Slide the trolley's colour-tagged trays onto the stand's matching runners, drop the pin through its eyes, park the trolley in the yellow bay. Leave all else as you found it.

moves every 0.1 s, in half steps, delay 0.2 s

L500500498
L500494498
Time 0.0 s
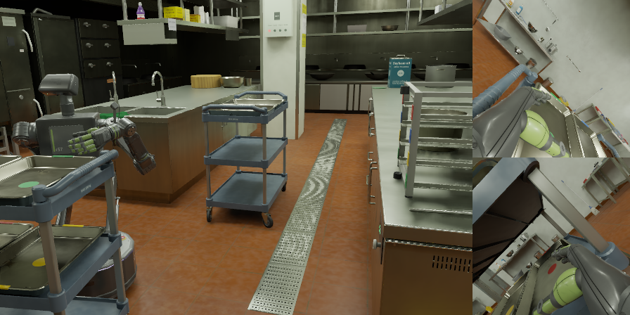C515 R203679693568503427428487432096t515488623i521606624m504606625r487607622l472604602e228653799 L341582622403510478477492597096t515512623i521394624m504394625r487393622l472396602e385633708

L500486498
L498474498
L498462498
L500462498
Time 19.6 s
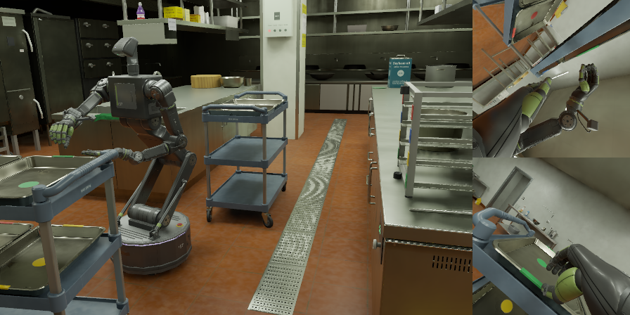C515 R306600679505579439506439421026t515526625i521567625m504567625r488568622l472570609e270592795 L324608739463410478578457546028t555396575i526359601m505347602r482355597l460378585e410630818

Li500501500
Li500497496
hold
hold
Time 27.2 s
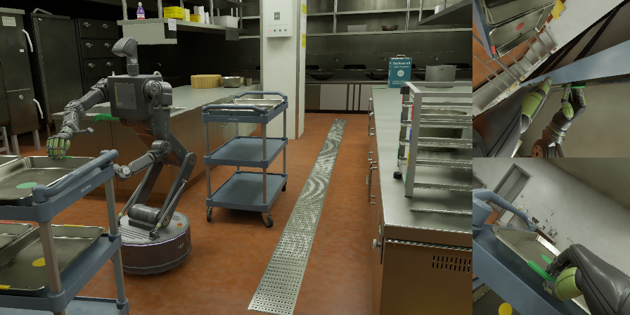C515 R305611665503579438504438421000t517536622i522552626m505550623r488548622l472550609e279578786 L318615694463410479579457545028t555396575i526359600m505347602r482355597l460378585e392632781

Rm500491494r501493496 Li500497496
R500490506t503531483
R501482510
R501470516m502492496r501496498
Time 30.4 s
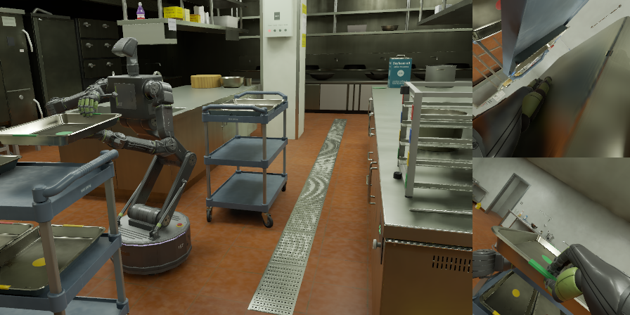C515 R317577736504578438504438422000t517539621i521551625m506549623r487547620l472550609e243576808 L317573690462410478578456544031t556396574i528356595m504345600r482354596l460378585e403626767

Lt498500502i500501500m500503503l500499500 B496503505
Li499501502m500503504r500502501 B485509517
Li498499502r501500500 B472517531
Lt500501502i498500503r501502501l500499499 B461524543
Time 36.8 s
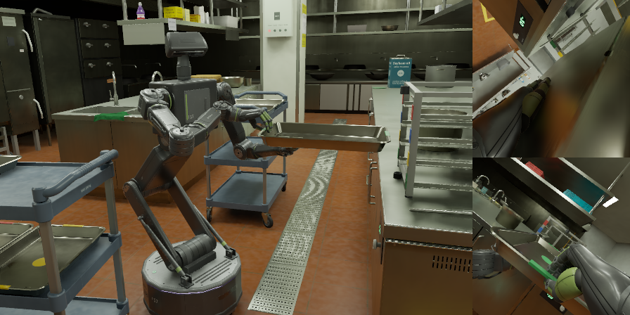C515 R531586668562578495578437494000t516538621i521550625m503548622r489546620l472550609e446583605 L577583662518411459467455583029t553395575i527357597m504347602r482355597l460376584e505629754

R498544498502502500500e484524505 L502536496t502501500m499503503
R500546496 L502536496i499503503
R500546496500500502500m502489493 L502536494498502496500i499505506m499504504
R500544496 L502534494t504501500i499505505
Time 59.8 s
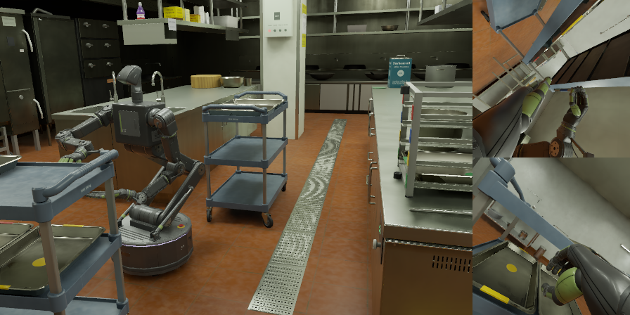C515 R297644700490577437488437424025t515527624i521567625m504567625r488568622l472570609e251623805 L324665736463409480579458544029t555396574i526356597m504347602r482355597l460376584e404672815

R500540500e500540500 L500540502e500540500
R500538500e500540500 L500538500e500540500
R500538502e500542500 L500540500e500540500
R500536502e500540500 L500538500e500540500
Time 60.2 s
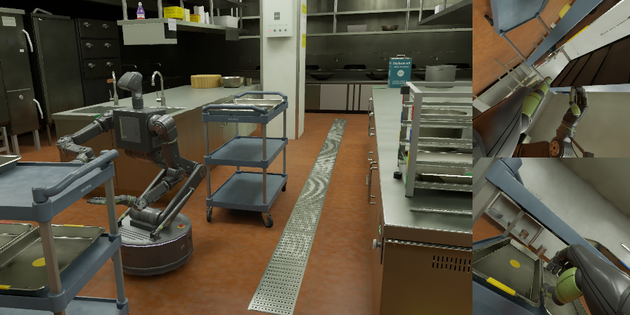C515 R297653700490577437488437424025t515527624i521567625m504567625r488568622l472570609e251631805 L324673736463409480579458544029t555396574i526356597m504347602r482355597l460376584e404680815

R500538500e500540500 L500538500e500540500
R500538500e500538500 L500538500e500540500
R500538500e500540500 L500538500e500540502
R500536500e500538500 L500536500e502540502
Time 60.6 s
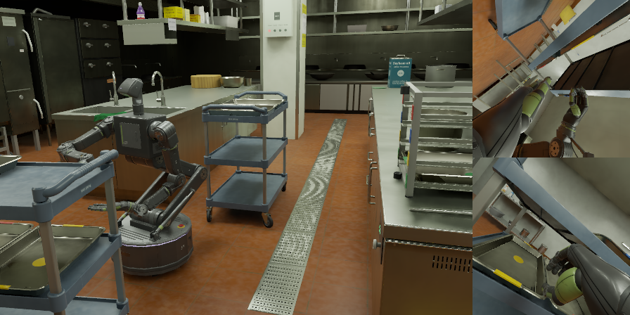C515 R297662700490577437488437424025t515527624i521567625m504567625r488568622l472570609e251640805 L324682736463409480579458544029t555396574i526356597m504347602r482355597l460376584e404689815

R500530500e498534498 L500528500e504538502
R500522500e498526498 L500522502e504534502
R500512500e498516498 L500514502e502520502
hold
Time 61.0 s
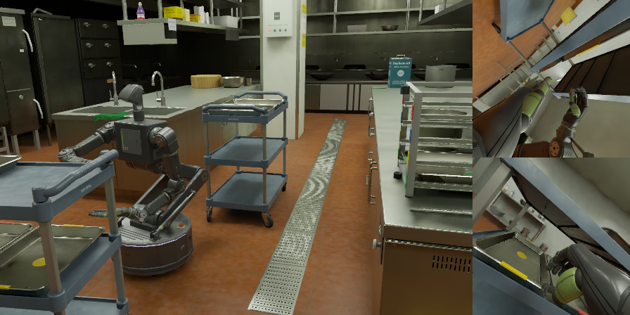C515 R297670700490577437488437424025t515527624i521567625m504567625r488568622l472570609e251649804 L324690736463409480579458544029t555396574i526356597m504347602r482355597l460376584e405698815

hold
hold
hold
hold
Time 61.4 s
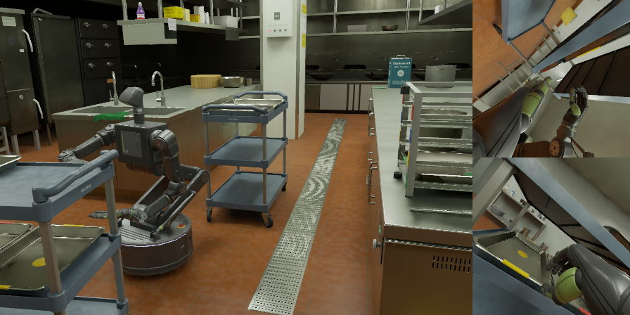C515 R297671700490577437488437424025t515527624i521567625m504567625r488568622l472570609e251651804 L324692737463409480579458544029t555396574i526356597m504347602r482355597l460376584e405701815

R503508488500496500500
R508516470500492500500
R515526445502486500500
R520536425502482500500
R522540417502480500500
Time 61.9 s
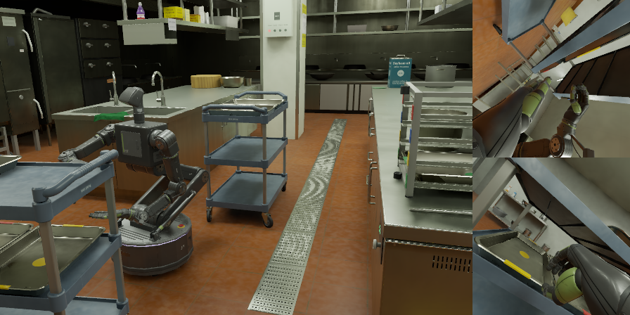C515 R298673697492577437490437423025t515527624i521567625m504567625r488568622l472570609e252651803 L324692737463409480579458544029t555396574i526356597m504347602r482355597l460376584e405701815

R522538421502480500500
R517526439500484500500
R510518463500490500500
R505508484
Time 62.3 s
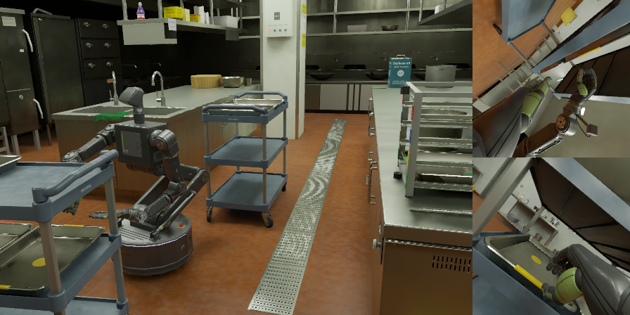C515 R303682680501579438501438421025t515527624i521567625m504567625r488568622l472570609e263651794 L324692736463409480579458544029t555396574i526356597m504347602r482355597l460376584e405701815

R502500496500498500500
R500498500
hold
R500500500 L500500498
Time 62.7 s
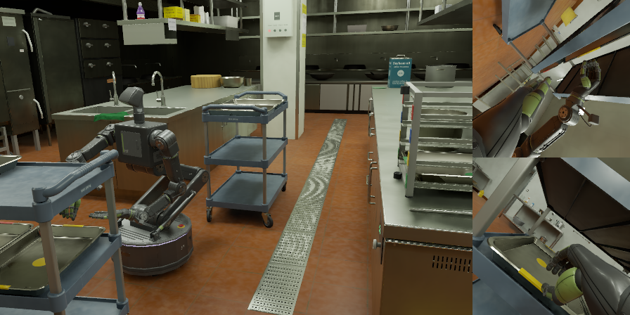C515 R305684675504579439505439421025t515527624i521567625m504567625r488568622l472570609e268651791 L324692737463409480579458544029t555396574i526356597m504347602r482355597l460376584e405701815

R500506494 L497500490
R499516486 L495500478
R503526478 L494504456
R505532472 L491508440
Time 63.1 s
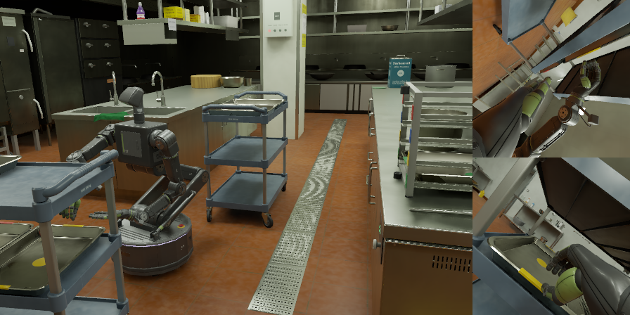C515 R305685674504579439505438421025t515527624i521567625m504567625r488568622l472570609e269651791 L324692736463409480579458544029t555396574i526356597m504347602r482355597l460376584e405701814

R503532474 L488508431
R499526480t500499500i500496500m500495500r500495500l500495500 L488508427
R499516488 L488506427
R502506496i500496500m500495500r500495500l500495500 L488506429
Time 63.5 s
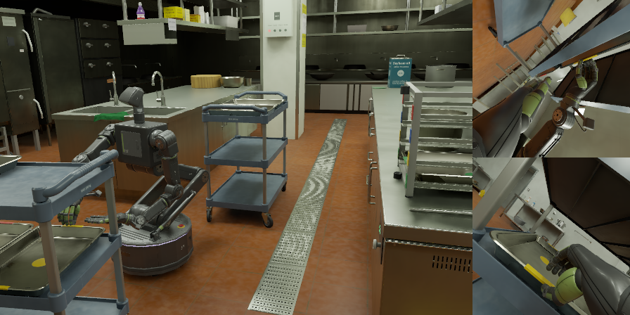C515 R305691668504579439505439421027t515525624i521567625m504567625r488568622l472570609e279654788 L322694723464409480579458544029t555396574i526356597m504347602r482355597l460376584e401703804

R500500500i500496500m500495500r500495500l500494500 L488508429502498498500
Ri500496500m500495500r500495500l500494500 L488506431
Ri500496500m500495500r500495500l500494500 L491504438
Ri500495500m500495500r500495500l500494500 L493504448
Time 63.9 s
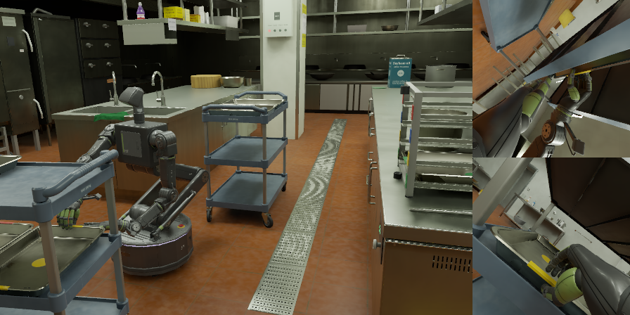C515 R305694667504579439505438421022t515525624i521562625m504561625r488562622l472563609e283655787 L320696707463409480579458544029t555396574i526356597m504347602r482355597l460376584e395703790

Ri500495500m500495500r500495500l500494500 L494502470
Ri500495500m500495500r500495500 L495500488
Ri500495500m500496500r500495500l501497500 L498498498
Rt500502500i500497500m500499500
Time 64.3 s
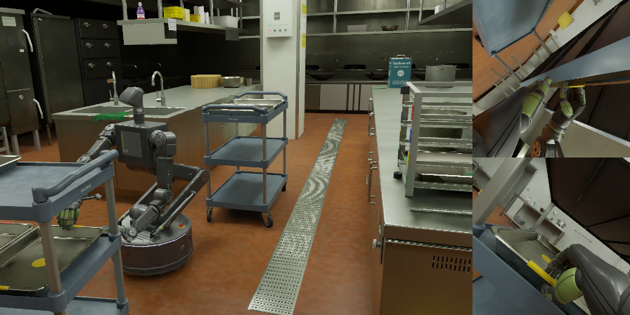C515 R305694666504579439505438421016t515525624i521557625m504555625r488556622l472556609e283655787 L318697696463409479579458545029t555396574i526356597m504347602r482355597l460376584e390701779

Rt501514497i499494497m500497498
Rt500506501i500498500m500499500
Rt500505501i500501500
Rt500507499i500496499m500499500r500496500l500496500
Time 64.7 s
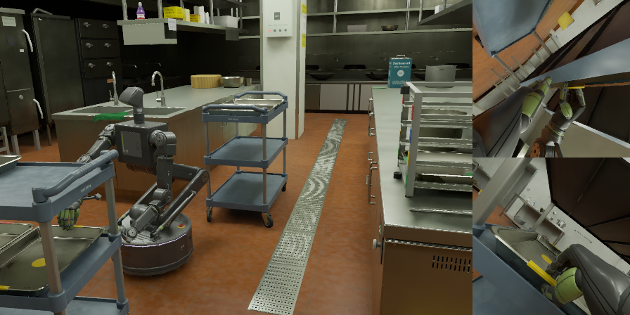C515 R305694667504579439505438421008t515528624i521552625m504551625r488551622l473553609e283655787 L318697695463409479579458545029t555396574i526356597m504347602r482355597l460376584e390701779

Rt503526489i499487493m500494496
R500494502t505540478i498479488m501490493
R500484504t505539478i498478487m501490494
R502474508t504536480i497475487m500489494
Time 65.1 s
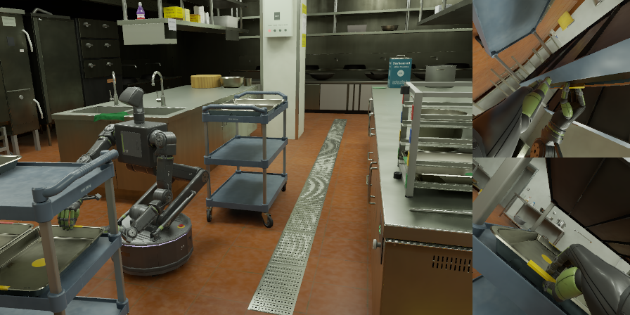C515 R305694667504579439505439421000t516534623i521551625m504549624r487548622l472550610e283655787 L318697695463409479579457544029t555396574i526356597m504347602r482355597l460376584e390701779

R503462518t504534481i497474486m499487493r502493496e458476504
R506454530e445472511
R509464554e431486526
R512476577e426500538
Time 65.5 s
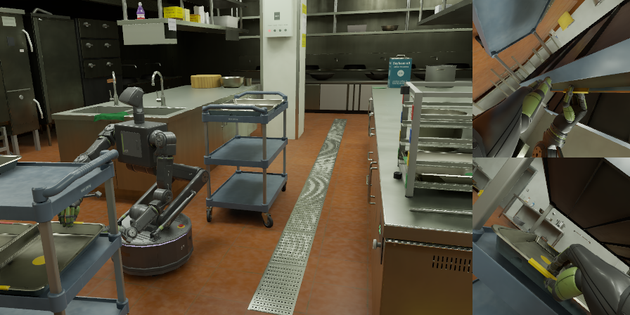C515 R305691667504578438505438422000t517539622i521552625m507549624r487547622l473549609e278653788 L318697695463409479579457544029t555396574i526356597m504347602r482355597l460376584e390701779

R513486593r500495497e428510548
R518488603e437516551
R520492605e445518553
R520492605500500498500e453516551
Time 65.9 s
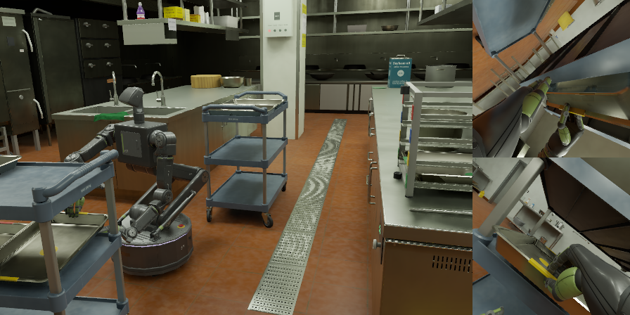C515 R307685683504579438505438422000t517539622i521551625m503548624r488546621l473549609e262653796 L318697695463409479579457544029t555396574i526356597m504347602r482355597l460376584e390701779

R520494607t503533482i497474485e459516550
R520492605e464514548
R520492605e470514546 L500490502
R520494605e474516547 L500482502
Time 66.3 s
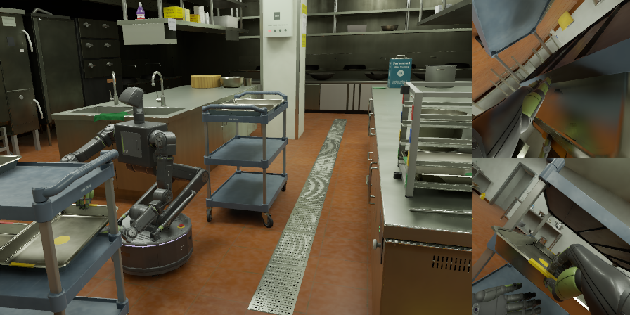C515 R311684707504578438504438422000t517539622i521551625m503548624r487546621l473549609e252658808 L318697695463409479579458545029t555396574i526356597m504347602r482355597l460376584e390701779

R520492603e480518545 L500466502
R519492597e484516541 L500450502
R516494579t502533482e490512531 L500440500
R509492552e493508520 L500436500e513502509
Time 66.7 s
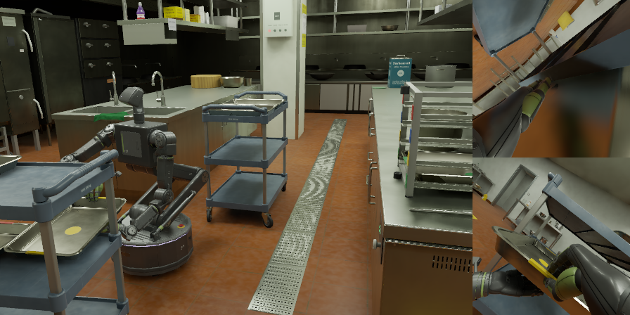C515 R315683729504578438505438422000t517539622i521551625m503548624r487546621l473549609e246662819 L318693695463409479579457545029t555396574i526356597m504347602r482355597l460376584e391702780

R503486526e494498506 L498434498
R500476508e494486494 L498422496i501502502
R494452496e489470485 L492408492m501502502
R487432491t501532483i497473484m502487492r502495497e485456481 L487402491t501502502i502503503
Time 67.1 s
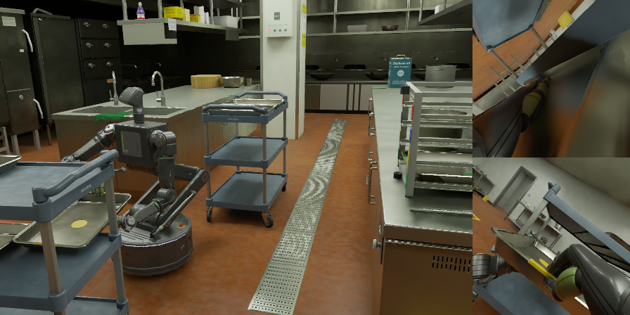C515 R317681741504578438505438422000t516539622i521551625m503548624r487546621l473549609e244664824 L317682695462410477578456544030t554395573i525354595m503345600r482355597l460376584e395702782

R485420489e485446477 L483398489r500502502
R485416487e485440477 L483398489t501502502i502503503m501503503r500502503
R485418487e487440479 L483404489t500501502i501503504r500503503
R485422489e489442483 L485410489t502501502i501503504m500504504e494486456
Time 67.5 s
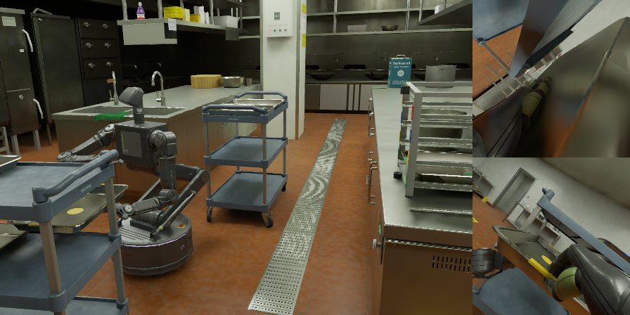C515 R314668740504578437505437422000t516539622i521551625m504548624r488546621l473549609e241655820 L315663693462410478578456544031t555396574i527355595m504345599r483354595l460376584e398701776

R490442493e491454488 L490430493e488490471
R494464496 L494452496t500501501i501504504r500503504e487494483
R496482498 L498474500t501501501i501503503m499504504e490498493
Lt500500501e492500498
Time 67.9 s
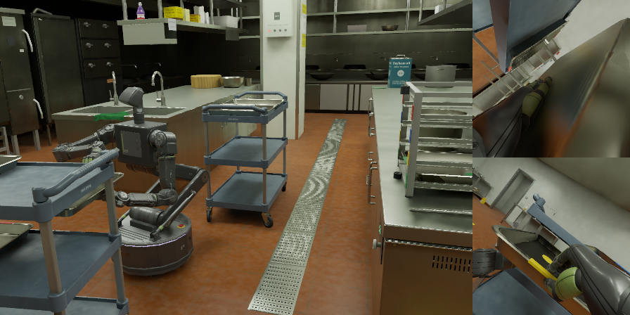C515 R312653737504578437505437422000t516539622i521551625m505548624r488546621l473549609e238644817 L312648690462410478578456544031t556396575i527356596m505346600r483354596l460376584e399698768

R500500500t500532484 L500490502i500503503m499504505r499503503
Lr499503503
hold
Lt500500501i500503504m499503504 B499495500
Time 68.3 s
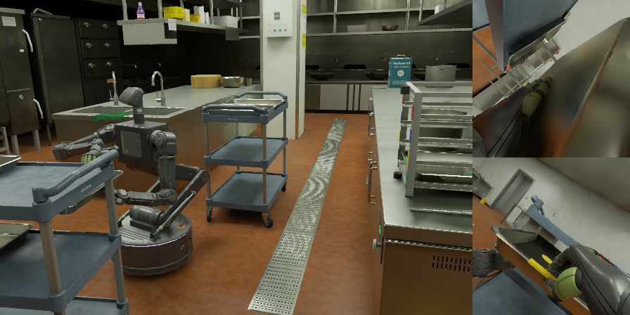C515 R311649737504578437505437422000t516538622i521551625m505548624r488546621l473549609e238642816 L312645690462410478578456545030t556396575i528356596m505347601r483355597l460376584e399698767

B496487500
Lt499500501 B493477500
Lt500500501i500503503 B491468499
Lt499500501m499503503 B489461499
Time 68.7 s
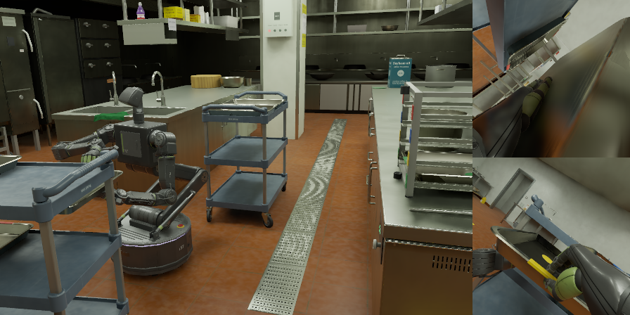C515 R310649738504578438506438422000t516538622i521551625m505548624r488546621l473549609e237642818 L311645691462410478578456545030t556396575i527357597m505346602r482355598l460376584e397698768

Lt501501500i499503503 B487454500
Lt500501500 B486447500
Rt499532484i497473484m501487491r501496498 B484442500
L496490502498502502500t499500501r499502502 B483439499
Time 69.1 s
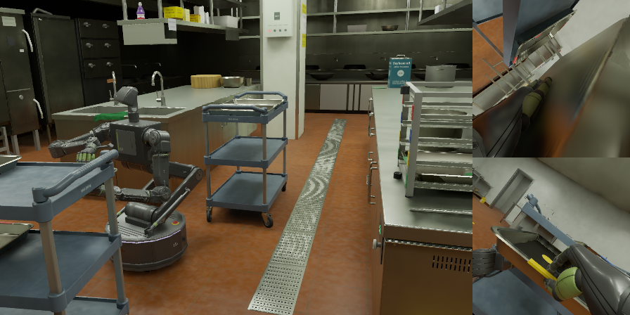C515 R298649752504578437505437422000t516538622i521551625m505548624r488546621l473549609e225642831 L299645705462410478578456545029t555396575i527357597m505347602r482355598l460376584e385698781

L500490502t501500501 B482437499
B482435499
B482436500
Lt501501500 B483438500
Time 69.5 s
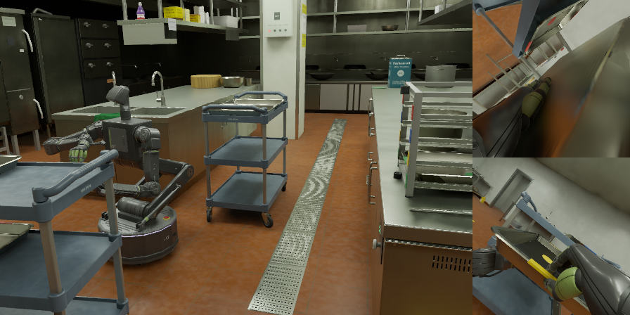C515 R279649773504578437505437422000t516538622i521551625m504548624r488546621l473549609e207642853 L280645726462410478578456544029t555396575i527357597m504347602r482355598l460376584e367697802

B484440499
Lr500501502 B485444499
Lt500500501 B486450500
Lr500502502 B487456500
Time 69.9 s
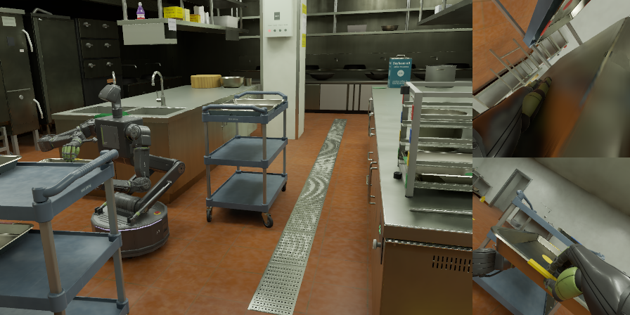C515 R260649795504578437505437422000t516538622i521551625m504548624r488546621l473549609e188642874 L261645748462410478578456544029t555396574i527357597m504347602r482355598l460376584e348698824

Lr501502503 B489463500
Lt501501500 B492472500
Lr501501502 B495481500
R504502496504500500500t499531484i497472483m502486491 Lr501503504 B498490499
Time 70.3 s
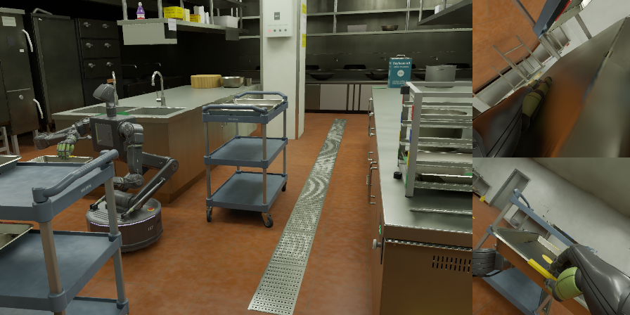C515 R248649809504578437505437422000t516538622i521551625m504548624r488546621l473549609e174642890 L248645763462410478578456544029t556396574i526357597m504346602r482355598l460376584e334698840

Lt500500501r501505505
Lt501500501r500502501
R502502500 Lr500504504
Lr500501501
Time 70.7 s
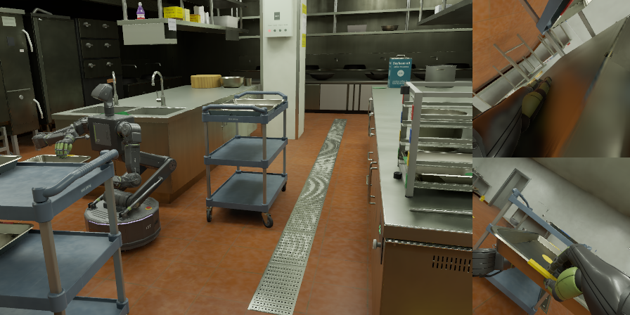C515 R242649815504578438504438422000t516538622i521551625m504548624r488546621l473549609e170642895 L243645768462410478578456544029t555396574i527357597m505347602r483355598l460376584e331698844

Li500502503r500501501
hold
hold
R500496502500500500500 L500496502500500500500i500502502
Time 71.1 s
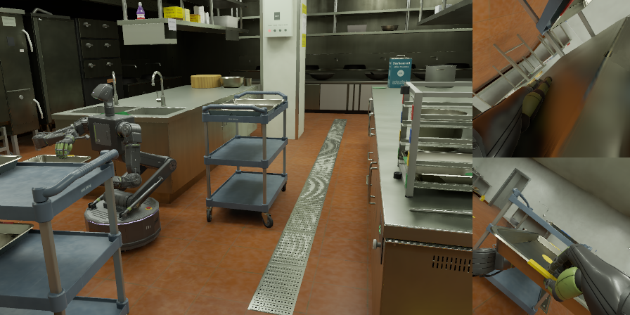C515 R243649815504578438505438422000t516538622i521551625m504548624r488546621l473549609e171642894 L243645768462410479579456544030t556396574i527356597m504347602r482355597l460376584e331698844

R500492502 L500492502
R500488502e500488500 L500482502e494488502
R500478502e500476500 L500470502i500503503e490478503
R500470502e500468500 L500462502e490470503
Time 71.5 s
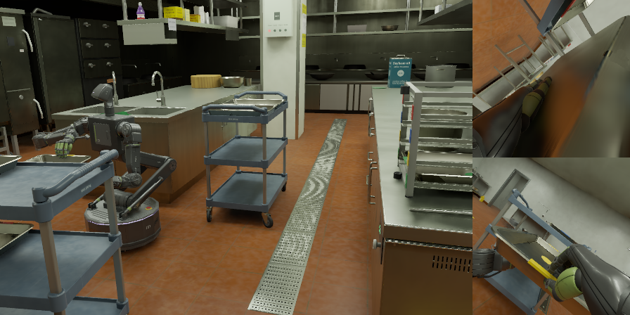C515 R243649815504578437505437422000t516538622i521551625m504548624r488546621l473549609e171642895 L243645768461411478578455543030t556396574i527356596m504346602r482355597l460376584e332697843

R500464502e500464500 L500458502e492464502
R502456502e500456498 L500448502t499501501i500503504m500504504e494458500
R502450502e500452498 L500442502e496456496
R500446502i497472482m502485490e500450496 L500438502e496456492
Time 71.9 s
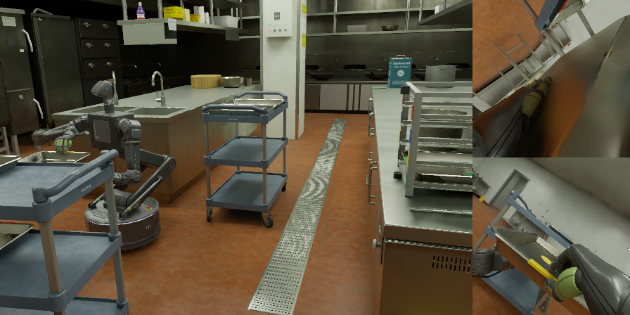C515 R243642815504578437505437422000t516538622i521551625m504548624r488546621l473549609e170635895 L243639768461411478578455543030t556396574i527356596m504346602r482355597l460376584e332691843

R500452502e500454498 L500444502t499500501e494458494
R500458502e500458500 L500450502t501500501i499504503e492460498
R500462502e500460500 L498454502m499504504e492460500
R500458502e500460500 L498452502i500502502e492460500
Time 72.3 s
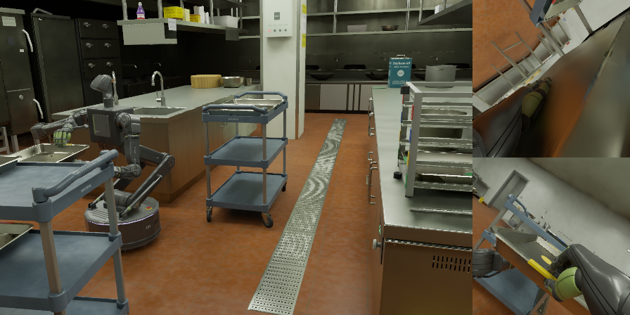C515 R243632815504578437505437422000t516538622i521550625m504548624r488546621l473549609e170625894 L243629768461411478578455544029t554396574i527356597m505347602r483355597l460376584e332681842

R500460502e500460500 L500452502t501501501i500503503m500504504e492460502
R502460502e500458500 L500450502t502501500i500502503m500504505e492460502
R500458502e500456500 L500448502i500503503e492460500
R500458502e500458500 L500450502t501501500e492460500
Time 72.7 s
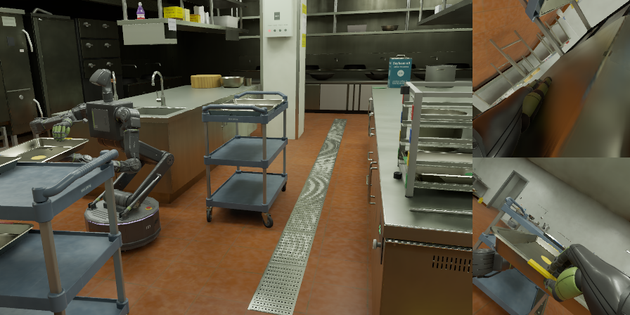C515 R243622815504578437505437422000t516538622i521550625m504548624r488546621l473549609e170616894 L243619768461411478578455543029t555396575i527357597m504347602r482356598l460376584e332672842

R500456502e500458500 L500450502t501501501m499503504e492460498
R500458502e500460500 L500452502i499503503r500500501e492460500
R500460502e500460500 L500452502t500500501i499502503m499503503e492460502
R500460502e500458500 L500450502t501501501m499502503e492460500
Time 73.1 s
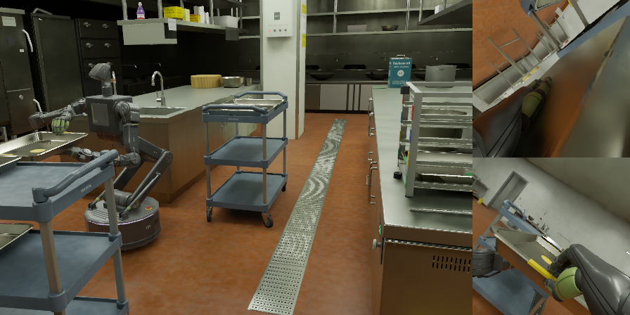C515 R243613815504578437505437422000t516538622i521550625m504548624r488546621l473549609e171607894 L243610768461411477578455543029t555396574i527357597m505347603r483356598l460376584e332663842

R502460504e500458500 L498452502i499503504e490462501
R502458504e500458498 L498450504e492462500
R502460502e500460500 L500452502m500505505r500501500e492462500
R500460502e500460500 L500450502i500503503e492462500
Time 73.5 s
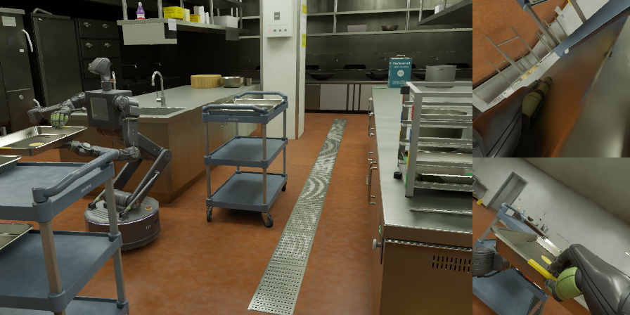C515 R243604815504578437504437422000t516538622i521550625m504548624r488546621l473549609e171598894 L243601768461411478578455543030t555396574i526356597m504346602r482355598l460376584e332654842

R500462502e500462500 L500454502e490462503
R500458502e500460500 L500452504t501500500m500502502e490462501
R500460502e500460500 L500452502e492462500
R500460504e500458500 L500450502i500502502m500502501r499499498e492460498
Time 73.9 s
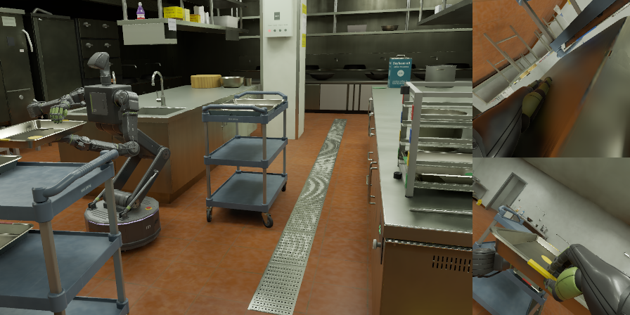C515 R243596815504578437505437422000t516538622i521550625m504548624r488546621l473549609e171589894 L243592768461411478578455544029t556396575i527358598m504348604r483357600l460376584e332645842

R500460504e500460500 L500450502m500502501r499498497e492460500
R500458502e500458500 L500450504i500501502e490460503
R500460502e500458500 L500452504m500503503r500498497e490460503
R500460502e500460500 L498452502i500502502r500499497e490460503
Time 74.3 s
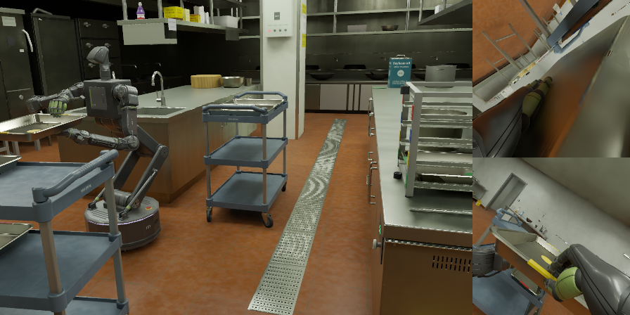C515 R243587815503578437505437422000t516538622i521550625m504548624r488546621l473549609e171580894 L243583768461411478578455543029t556396574i527357597m504348602r482356599l460376584e333637842

R502466504e500464502 L498456502i500504504m501503504r500499496e488462505
R502472504e500468502 L500464504r500498495e486466509
R500482504e500478502 L500474504t500501501i500502502r499497493e488478507
R500488502 L500482502m501502503r500499500
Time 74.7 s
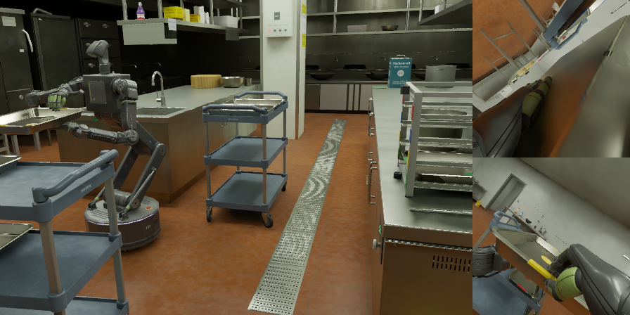C515 R243579815503578437505437422000t516538622i521550625m504548624r488546621l473549609e171572894 L243575768461411478578455543029t556396574i527357597m504347602r482355598l460376584e332628843

Lt499501501r500500502
L500488502m500502503
Rt500531484i497471481 Lt499500501r500502503
Lt501500501
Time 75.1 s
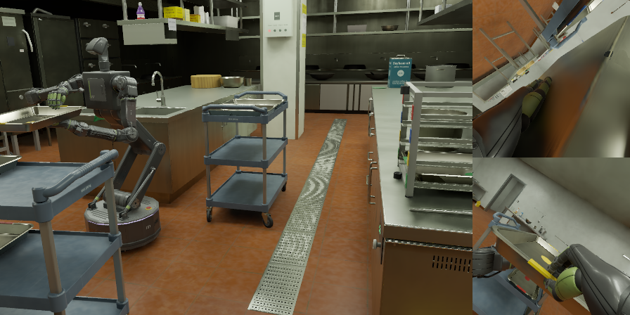C515 R243576815504578437504437422000t516538622i521550625m504548624r488546621l473549609e171569895 L243573768461411477578455543030t555396574i527356596m505346601r482353594l460376584e332625844

Li499503503
Lt501501501m500504504r501500500 B501501502
Lt501501501 B504505509
Lt500501501m500503503 B509510520
